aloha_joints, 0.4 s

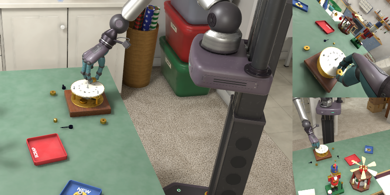R joints 57 70 45 105 140 -8 138, 514 -59 97, 0 0 -100, 76 65 0, 15, tips 15 32 124, 24 62 125, 6 61 126, -10 41 65, -21 39 59. Torso joints 843. Base. Camera 260 1416 977, 2 -84 -54, -99 -9 11
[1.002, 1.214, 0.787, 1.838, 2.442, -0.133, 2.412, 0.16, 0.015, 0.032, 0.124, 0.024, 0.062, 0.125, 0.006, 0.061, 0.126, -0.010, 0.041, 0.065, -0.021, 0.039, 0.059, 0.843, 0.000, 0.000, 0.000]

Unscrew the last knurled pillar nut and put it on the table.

[1.096, 1.371, 0.967, 1.731, 2.373, -0.440, 2.153, 0.00, 0.017, 0.055, 0.116, 0.022, 0.052, 0.122, 0.006, 0.049, 0.120, -0.010, 0.041, 0.061, -0.020, 0.039, 0.056, 0.842, 0.000, 0.000, 0.000]
